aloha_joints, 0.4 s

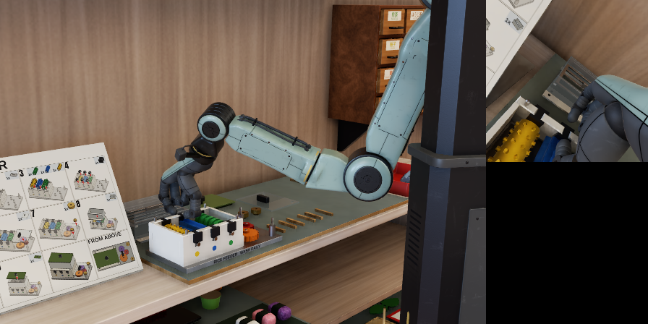R joints -67 13 100 -17 -86 31, 333 494 85, -7 -5 -100, 84 54 -9, 18, tips 22 31 129, 23 82 130, 8 52 89, -13 49 79. Torso joints 701. Base. Camera -1117 628 579, 95 -18 -24, -19 -98 1
[-1.173, 0.226, 1.740, -0.305, -1.493, 0.546, 0.15, 0.022, 0.031, 0.129, 0.023, 0.082, 0.130, 0.008, 0.052, 0.089, -0.013, 0.049, 0.079, 0.701, 0.000, 0.000, 0.000]

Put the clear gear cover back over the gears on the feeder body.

[-1.173, 0.245, 1.789, -0.304, -1.558, 0.526, 0.15, 0.023, 0.031, 0.129, 0.023, 0.082, 0.130, 0.008, 0.052, 0.089, -0.013, 0.049, 0.080, 0.701, 0.000, 0.000, 0.000]
